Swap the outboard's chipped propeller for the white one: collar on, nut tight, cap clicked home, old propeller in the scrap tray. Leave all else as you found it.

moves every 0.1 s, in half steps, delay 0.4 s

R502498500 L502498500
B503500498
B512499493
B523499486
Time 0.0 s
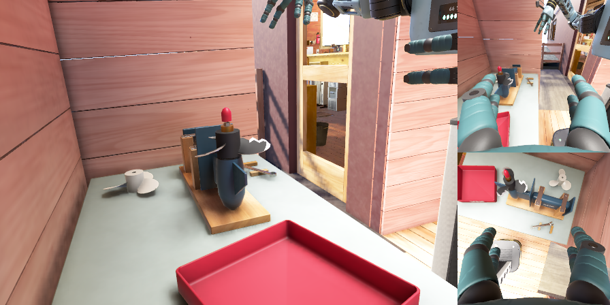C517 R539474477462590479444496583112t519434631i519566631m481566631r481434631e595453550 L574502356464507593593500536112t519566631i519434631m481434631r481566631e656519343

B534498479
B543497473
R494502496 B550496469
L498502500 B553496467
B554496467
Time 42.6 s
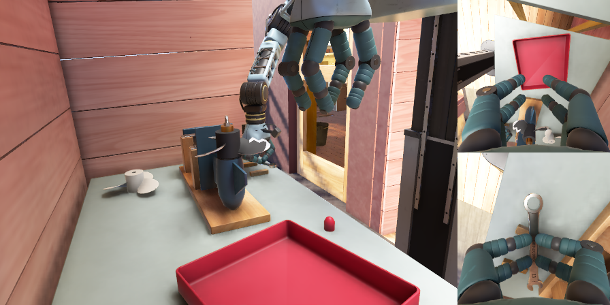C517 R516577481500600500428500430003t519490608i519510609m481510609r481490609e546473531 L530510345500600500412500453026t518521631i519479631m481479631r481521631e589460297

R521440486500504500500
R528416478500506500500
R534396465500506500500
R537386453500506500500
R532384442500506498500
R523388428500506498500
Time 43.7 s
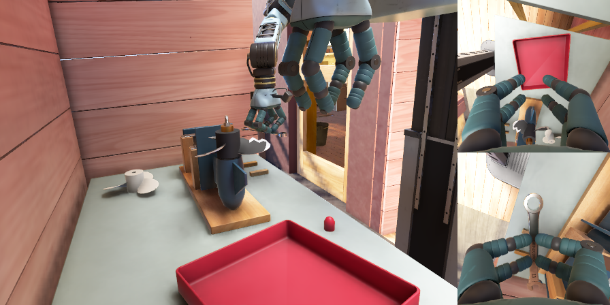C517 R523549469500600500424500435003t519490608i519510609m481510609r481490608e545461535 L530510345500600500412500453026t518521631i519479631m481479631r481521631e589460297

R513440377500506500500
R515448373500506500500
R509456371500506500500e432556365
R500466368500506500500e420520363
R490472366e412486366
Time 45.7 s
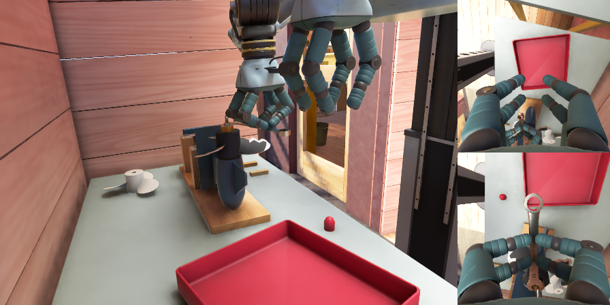C517 R513531394500600500417500445003t519490608i519510609m481510609r481490608e515483469 L530510345500600500412500453026t518521631i519479631m481479631r481521631e589460296

hold
hold
R500498504
hold
R500498504
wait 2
R500500504
R498502506
R497502508
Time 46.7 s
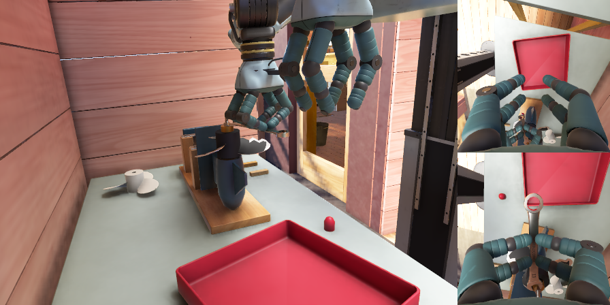C517 R513531394500600500417500445003t519490608i519510609m481510609r481490608e515483470 L530510345500600500412500453026t518521631i519479631m481479631r481521631e589460296

R495502508
R494502506
R494500506
R495500508
R493500511
R491500513
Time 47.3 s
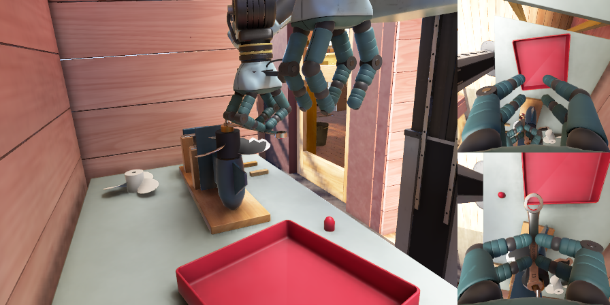C517 R512532395500600500417500445003t519490608i519510609m481510609r481490608e515483471 L530510345500600500412500453026t518521631i519479631m481479631r481521631e589460296

R500498504
R504498500
hold
hold
hold
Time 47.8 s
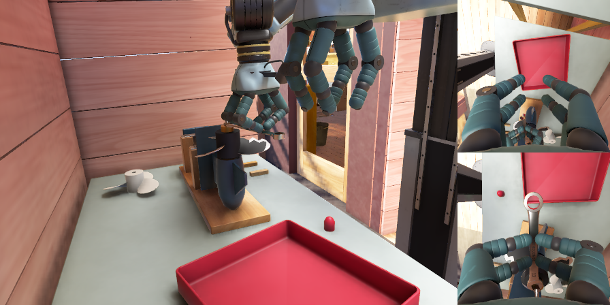C517 R511532395500600500417500445003t519490608i519510609m481510609r481490609e515483472 L531510344500600500412500453026t518521631i519479631m481479631r481521631e589460296

hold
hold
R502500502
hold
R502500502
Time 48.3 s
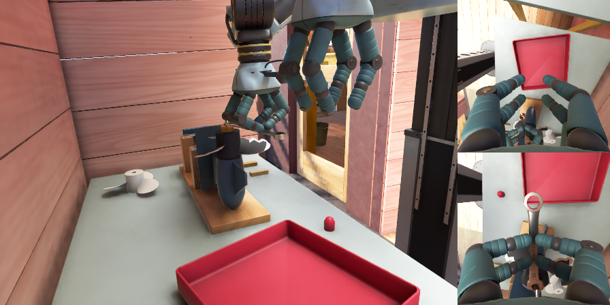C517 R512532395500600500417500445003t519490608i519510609m481510609r481490609e515483471 L530510344500600500412500453026t518521631i519479631m481479631r481521631e589460296

R498500504
R496500506
R493500509
R491498511i500493496r500508494
R491498511
R491498511
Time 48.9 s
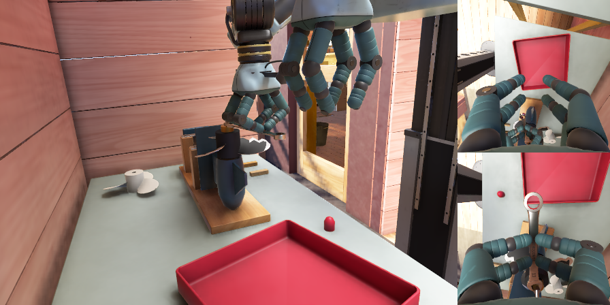C517 R512532395500600500417500445003t519490608i519510609m481510609r481490609e515483471 L530510345500600500412500453026t518521631i519479631m481479631r481521631e589460296

R493500511
hold
hold
hold
Rt500505496i500493495
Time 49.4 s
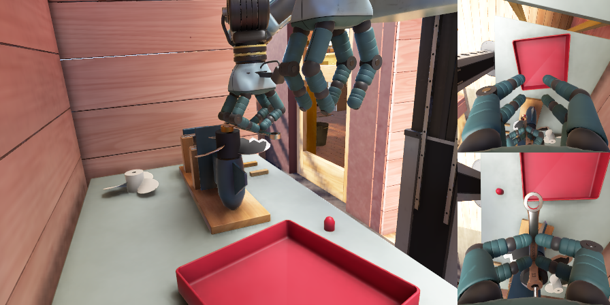C517 R510532397500600500417500445003t519490608i519510609m481510609r481490609e515483473 L530510345500600500412500453026t518521631i519479631m481479631r481521631e589460296

R502498504t500509493i500488490m500487489r500514488
R506498506498496500500t500512489i500482484m500482482r500518482
R509498507498494500500
R509498507500494500500
R511500507500494500500
R511500509500494500500
R511500509500494500500
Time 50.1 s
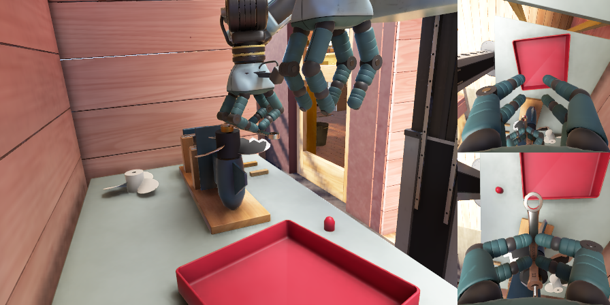C517 R509532397500600500417500445003t519490608i519509609m481510609r481490608e515483474 L530510344500600500412500453026t518521631i519479631m481479631r481521631e589460296

R513498511500494500500
R515498513500494498500
R515498515500492498500
R515498515500492498500
R515500515500490500500
